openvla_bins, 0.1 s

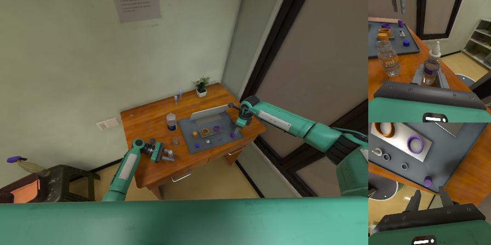R 331 39 838, 0 62 78, 55 -66 52, 48. L -66 204 799, 93 32 16, -16 78 -60, 31. Base. Head -1 52. Camera 776, 0 -62 -79

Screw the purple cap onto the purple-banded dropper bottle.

128 128 128 128 128 128 111 128 128 128 128 128 128 60 128 128 128 128 128
